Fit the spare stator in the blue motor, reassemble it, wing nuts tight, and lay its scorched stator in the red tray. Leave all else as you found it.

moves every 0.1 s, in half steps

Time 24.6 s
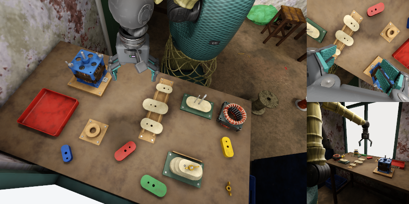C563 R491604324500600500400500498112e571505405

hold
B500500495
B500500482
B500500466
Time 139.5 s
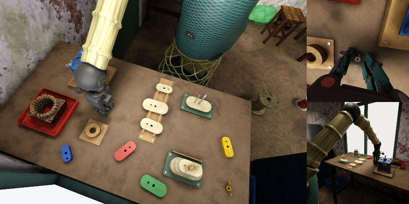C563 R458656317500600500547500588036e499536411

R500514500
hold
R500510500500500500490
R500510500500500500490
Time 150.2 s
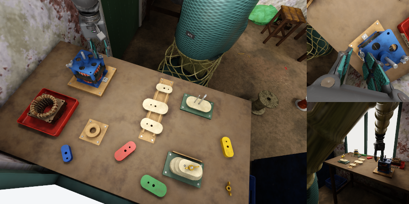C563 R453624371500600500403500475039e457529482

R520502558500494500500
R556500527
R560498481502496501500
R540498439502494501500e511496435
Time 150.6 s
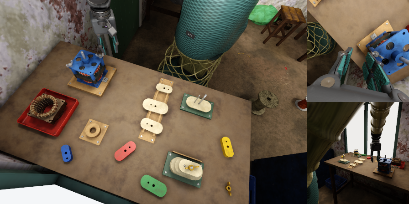C563 R462624373500600500404500471040e459527487

R527502418503494499500e507504419
R518502423501494498500
R484500444
R447500470498496499500
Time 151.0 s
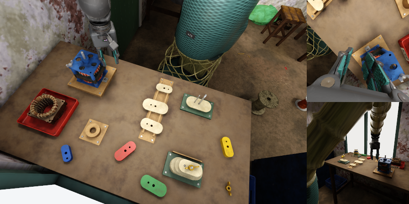C563 R461624358500600501405500468039e460528472

R445500512498494499500
R466502547499492502500e480510550
R478502543499482502500
R476508521500474500500
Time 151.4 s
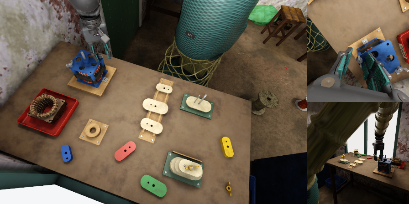C563 R453625365500600500409500458040e455531479

R483510504500480500500
hold
hold
hold
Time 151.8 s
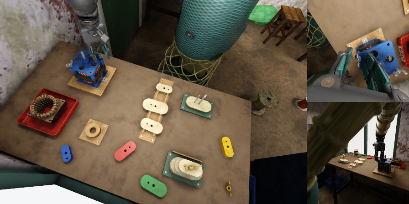C563 R452626365500600500412500452039e453533480

hold
hold
R500498500500502500460
R500500500500508500500
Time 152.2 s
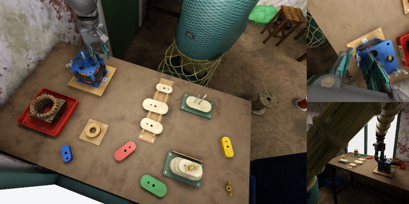C563 R452626365500600500411500454030e453533480

R500500500500532500500
R501500498500556500500
R500498500502566501500e531472489
R500498500500570500500
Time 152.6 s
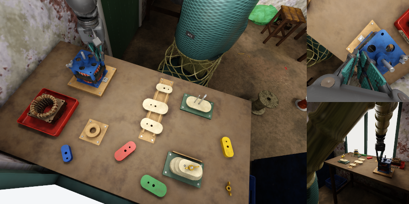C563 R452626365500600500400500493008e458529478

R500498500500572500500
R500498500502572501500e542468482
R500498500502572501500
R500498500502572501500
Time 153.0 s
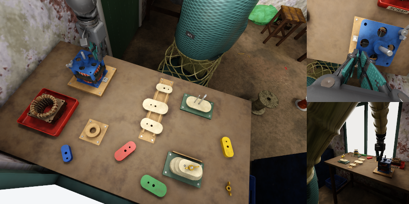C563 R452626365501600500411501546008e467522475

R500498500501574503500e548468478
R500498500501574503500
R500498500502574501500
R498498499500570500500
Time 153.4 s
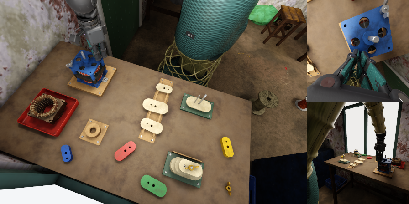C563 R452626365501600500448501585008e477516470

R498498499499546502500
R498498499501520503500
hold
hold
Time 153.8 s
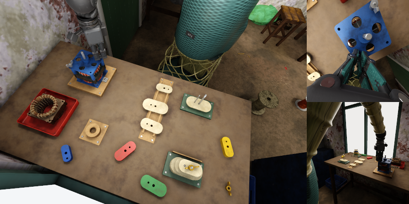C563 R452626365500600500459500591009e482513468

R498498499500504500531
hold
hold
hold
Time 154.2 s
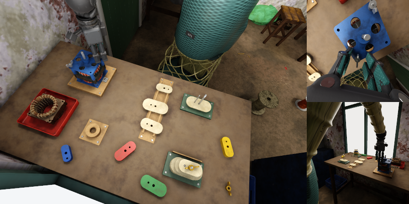C563 R452626365501600500460500592040e482513468

R502500501
hold
hold
hold
R500476500
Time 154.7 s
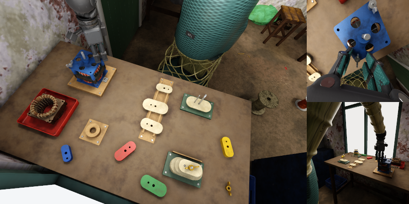C563 R452625365501600500461500592040e482513468

R503450499500498500540e508492518
R508430497500500500540e514488523
R515420495500500500540e522484520
R532418489500500500540e531480515
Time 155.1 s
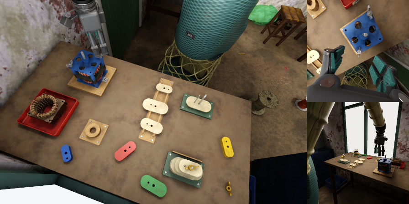C563 R454610364500600500460500592084e485510472

R542422487500500500532e535478510
R539442488e529484503
R527462492e519490501
R512484496e508496501
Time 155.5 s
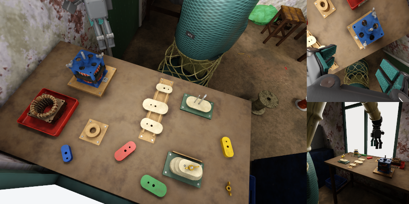C563 R461598362500600500460500592112e492507473

hold
R501500498
hold
hold
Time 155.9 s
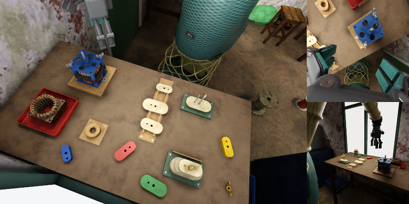C563 R461598362501600500460500592112e492507473

hold
hold
hold
hold
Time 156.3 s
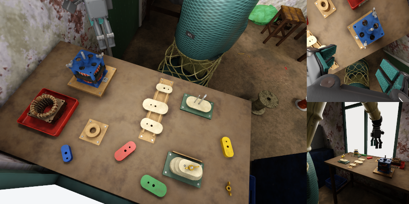C563 R461598362501600500460500592112e492507473

hold
hold
hold
hold
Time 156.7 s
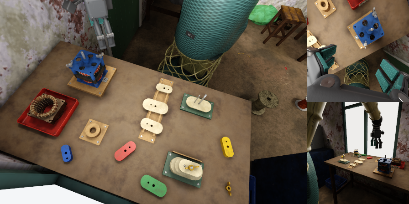C563 R461598362501600500460500592112e492507473

done
